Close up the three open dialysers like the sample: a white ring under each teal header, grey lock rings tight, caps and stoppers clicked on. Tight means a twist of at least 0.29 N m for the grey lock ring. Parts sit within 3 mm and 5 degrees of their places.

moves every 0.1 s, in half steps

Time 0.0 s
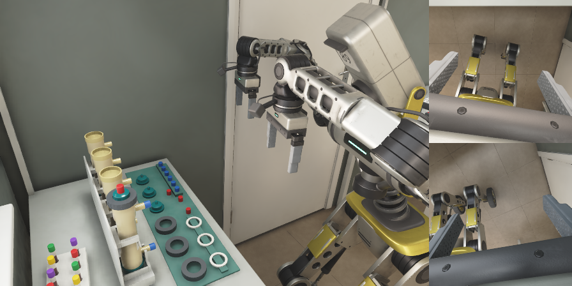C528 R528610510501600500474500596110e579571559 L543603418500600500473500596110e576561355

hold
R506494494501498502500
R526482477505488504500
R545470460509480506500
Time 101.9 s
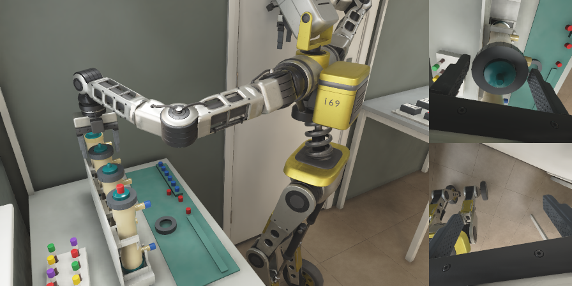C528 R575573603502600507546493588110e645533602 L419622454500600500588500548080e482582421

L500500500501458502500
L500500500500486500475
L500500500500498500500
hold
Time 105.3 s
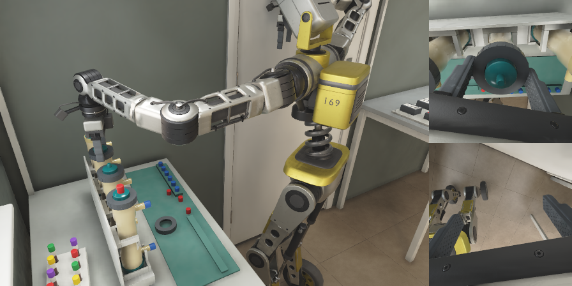C528 R575573603502600507546493588110e645533602 L419622454500600500489500599067e482579420

L500500500500576500500
L500500500500544500500
L500500500500516500513
hold
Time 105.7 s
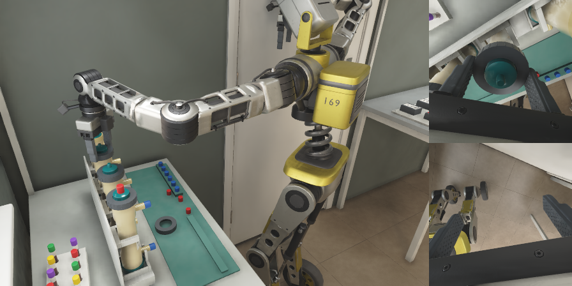C528 R575573603502600507546493588110e645533602 L419622454500600500525500597076e482579420

hold
hold
L501500502500496500500
L501500502500472500500
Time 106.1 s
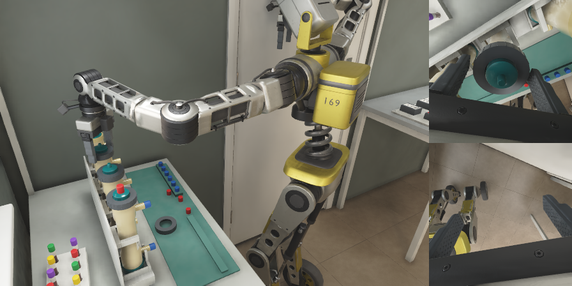C528 R575573603502600507546493588110e645533602 L419622454500600500524500597080e482579420

L500500500500442500500
L500500500500414500500
L500500500500394500500e501492497
L500500500500386500500
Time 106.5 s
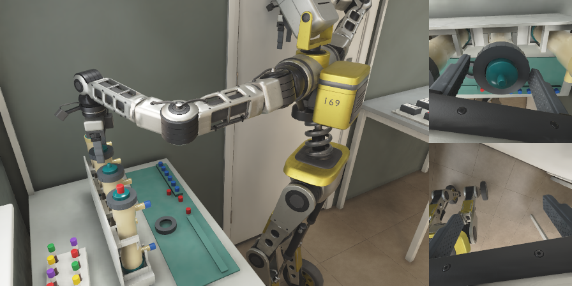C528 R575573603502600507546493588110e645533602 L420622454500600500467500594080e482579420

L499500498500384500500
L500500500502384499500
L500500500501386502500
L500500500500402500500
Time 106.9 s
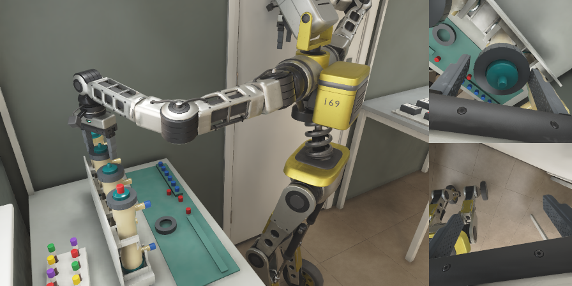C528 R575573603502600507546493588110e645533602 L419622454500600500407500538080e482579419

L500500500500424500500
L500500500500456500500
L500500500500484500475
hold
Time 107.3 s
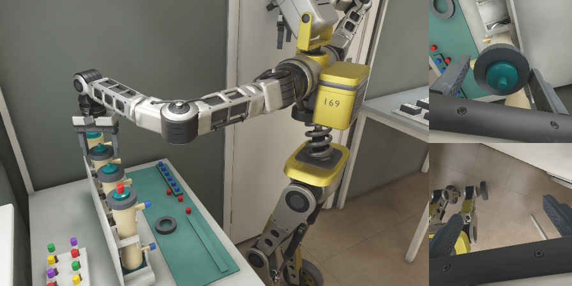C528 R575573603502600507546493588110e645533602 L419622454500600500400500502080e482579420

hold
hold
L500500500500506500500
L500500500500530500500
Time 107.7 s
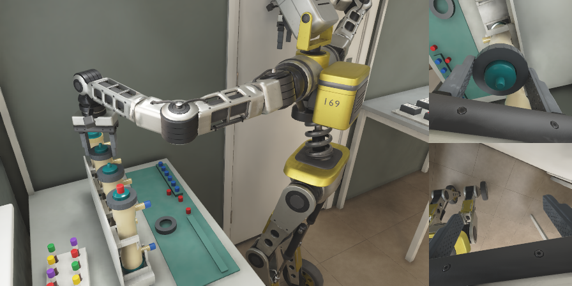C528 R575573603502600507546493588110e645533602 L419622454500600500400500502068e482579420

L500500500500560500500
L500500500500588500500
L500500500500608500500
L500500500500616500500
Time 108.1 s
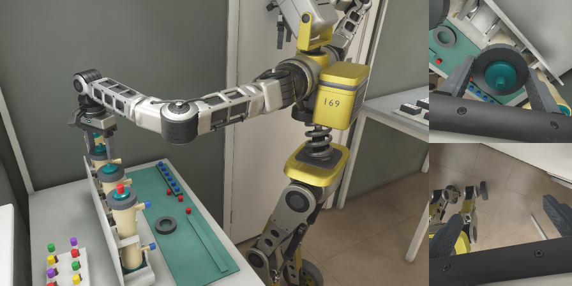C528 R575573603502600507546493588110e645533602 L419622454500600500413500549068e482579420

L500500500500614500500
L500500500500594500500
L500500500500570500500
L500500500500552500500
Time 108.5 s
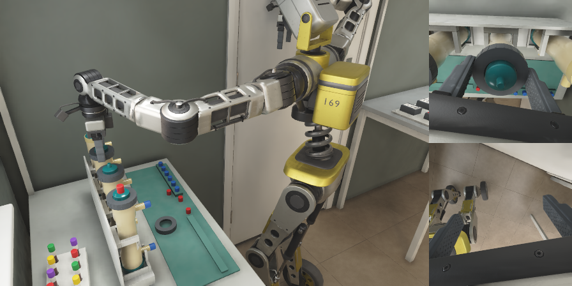C528 R575573603502600507546493588110e645533602 L419622454500600500475500597068e482579420

L500500500500542500500
L500500500500534500500
L502500499500530500500
L500500500500498500500
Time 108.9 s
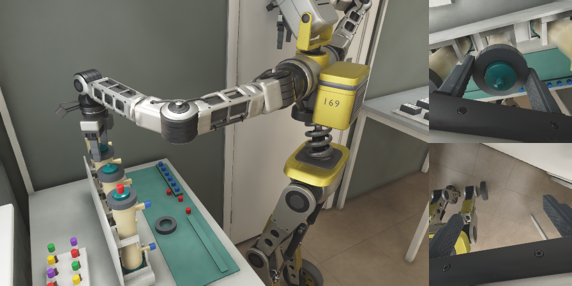C528 R575573603502600507546493588110e645533602 L419622454499600500498500600068e482579420

hold
L500500500500494500500
hold
hold
L500500500500500500512
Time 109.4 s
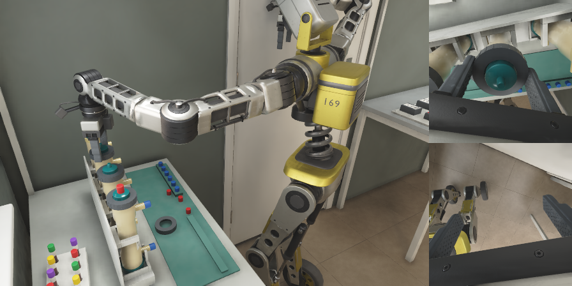C528 R575573603502600507546493588110e645533602 L419622454500600500493500600068e482579420

hold
hold
L500486500
L500468500
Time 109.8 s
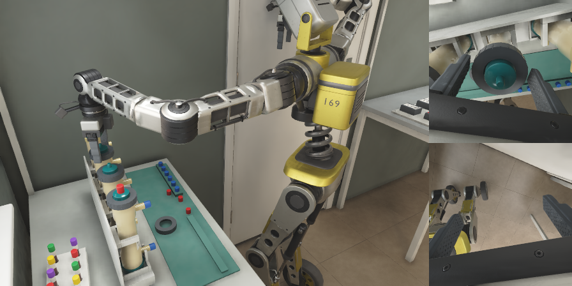C528 R575573603502600507546493588110e645533602 L419622454500600500493500600080e482579420

L508454502500496500500
L519446504500488500505
L543456508500474500500
L568476514500460500500
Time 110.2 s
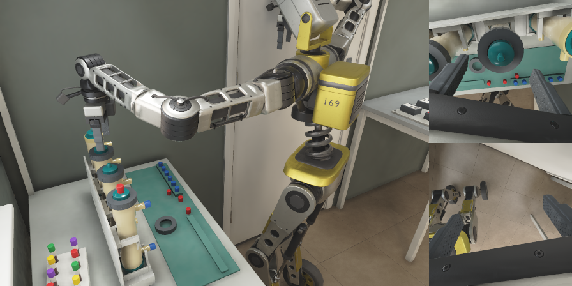C528 R575573603502600507546493588110e645533602 L424611455499600500483500599085e483576418

L592506515500442500500
L606528514500424500500
L602554504502412499500
L591576495502406499500
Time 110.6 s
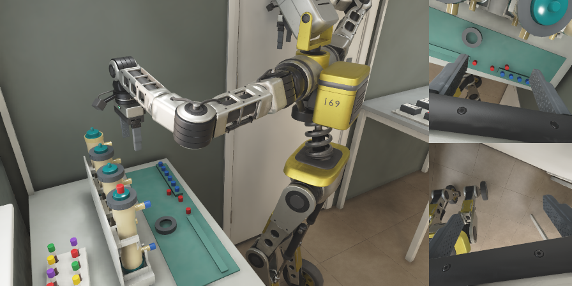C528 R575573603502600507546493588110e645533602 L442614458499600499444500583085e493575406

L573596485502406499500
L554606478502410499500
L540612473502416499500
L531612471502418499500
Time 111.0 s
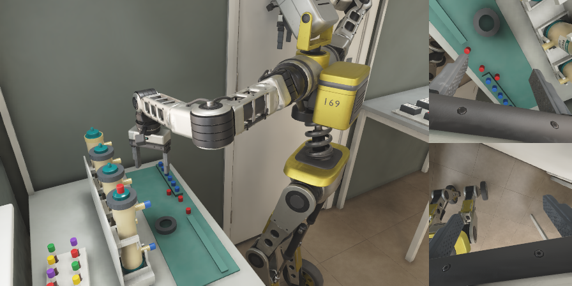C528 R575573603502600507546493588110e645533602 L456635454499600499405500530085e502571399

L529612470503420501500
L526614470501422502500
L523608473500432500500
L518600479500448500500
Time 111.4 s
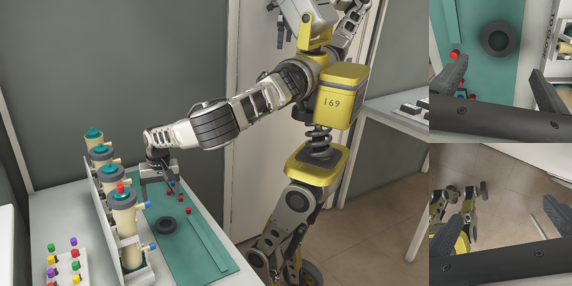C528 R575573603502600507546493588110e645533602 L462662447500600499405500468085e502572399

L510578486500466500500
L506554494501482502500
L502530499
hold
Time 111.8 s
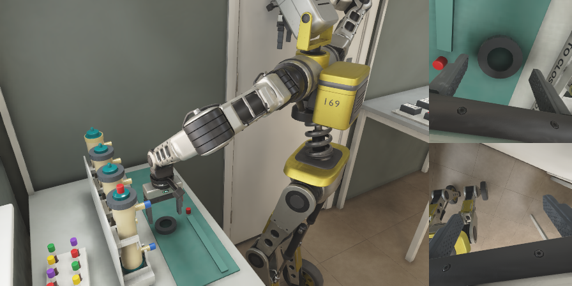C528 R575573603502600507546493589110e645533602 L464675445499600500412499452085e499576400

hold
hold
hold
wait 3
L498510501
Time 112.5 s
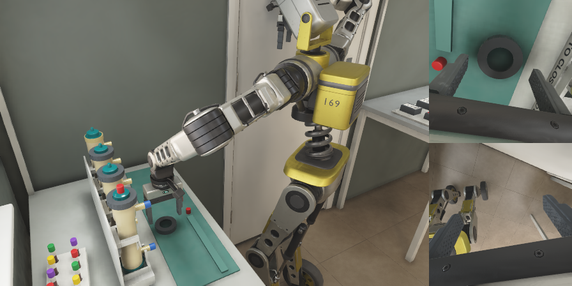C528 R575573603502600507546493588110e645533602 L464675445499600500412499453085e499576401

L498522501501500497500
L498532501
L498536501
L500532500
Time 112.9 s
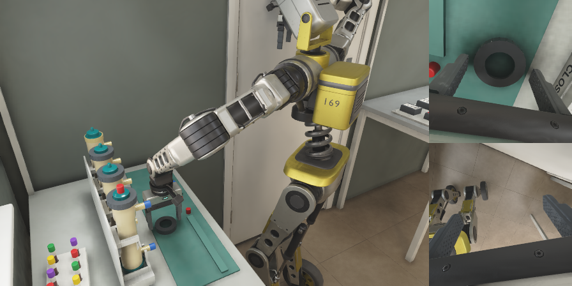C528 R575573603502600507546493588110e645533602 L463682446500600500412500453085e497579402

L502522499
L500510500
L500504500500500500470
hold
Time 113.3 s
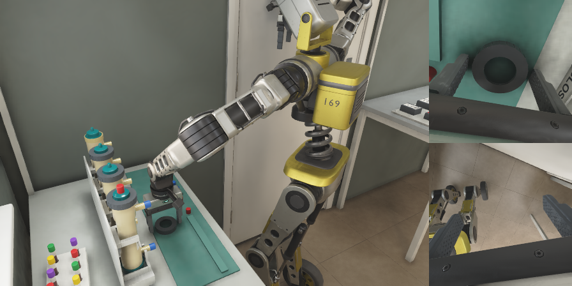C528 R575573603502600507546493588110e645533602 L463684445501600500412500452071e496581403

hold
hold
L497496499
L497480499
L498460501501496502500
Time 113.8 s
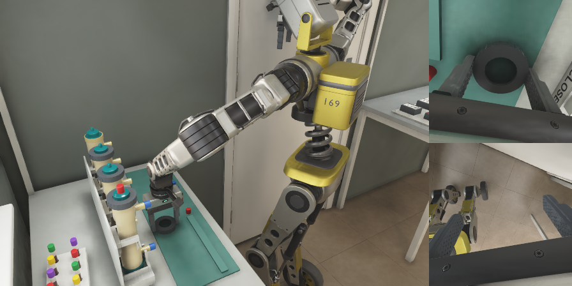C528 R575573603502600507546493588110e645533602 L463683445500600500412500453068e497580403

L496432509501482502500
L491410520500464500500
L480404536500438500500
L473410548503416501500
